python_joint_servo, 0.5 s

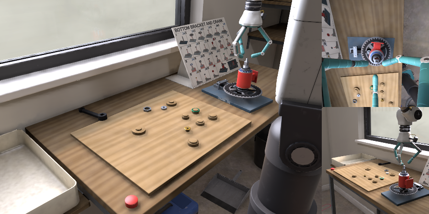R joints 45 119 -89 93 -67 51 24, 165 -691 174, 0 0 -100, -53 85 0, 41, tips 0 -27 167, 23 14 168, -24 14 168. Torso joints 502. Base. Camera 72 459 532, 33 -82 -46, -93 -38 0
arm.servo_j([0.783, 2.077, -1.559, 1.626, -1.166, 0.884, 0.425])
arm.gripper.move(0.041)
arm.move_thumb(0.000, -0.027, 0.167)
arm.move_index(0.023, 0.014, 0.168)
arm.move_middle(-0.024, 0.014, 0.168)
torso.move(0.502)
base.move(0.000, 0.000, 0.000)

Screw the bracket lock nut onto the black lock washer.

arm.servo_j([0.726, 1.936, -1.345, 1.727, -1.356, 0.964, 0.445])
torso.move(0.500)
